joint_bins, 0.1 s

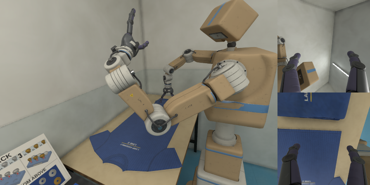R joints 100 29 -129 80 -57 14 -38, 446 -309 173, 0 0 -100, -100 -1 0, 126, tips 0 -75 146, 0 74 147. L joints 56 29 24 95 -70 42 -90, 368 272 757, -2 -82 57, 6 57 82, 126, tips 0 75 146, 0 -74 147. Torso joints 616. Base. Camera 53 862 692, 49 -82 -31, -87 -49 -9

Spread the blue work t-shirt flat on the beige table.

128 128 128 128 128 128 128 255 128 128 128 128 128 128 144 146 108 123 120 115 147 255 128 128 128 128 128 128 128 128 128 128
